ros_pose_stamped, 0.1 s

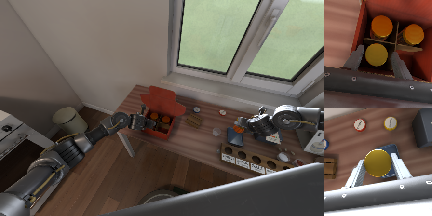R 414 -545 157, 48 -30 -82, -53 -85 0, 55. L 579 -20 90, 49 -31 -82, -53 -85 0, 60. Base. Camera 127 -15 764, 63 -12 -77, -19 -98 0
right_pose: {position: {x: 0.4140, y: -0.5450, z: 0.1565}, orientation: {x: 0.917, y: -0.263, z: 0.288, w: 0.082}}
right_gripper: {position: 0.0553}
left_pose: {position: {x: 0.5792, y: -0.0205, z: 0.0903}, orientation: {x: 0.916, y: -0.263, z: 0.290, w: 0.086}}
left_gripper: {position: 0.0598}
base: {forward: 0.0000, left: 0.0000, turn_left: 0.000}

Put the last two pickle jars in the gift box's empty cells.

right_pose: {position: {x: 0.4274, y: -0.4845, z: 0.1574}, orientation: {x: 0.917, y: -0.262, z: 0.288, w: 0.081}}
right_gripper: {position: 0.0493}
left_pose: {position: {x: 0.5715, y: 0.0002, z: 0.1365}, orientation: {x: 0.912, y: -0.282, z: 0.286, w: 0.089}}
left_gripper: {position: 0.0298}
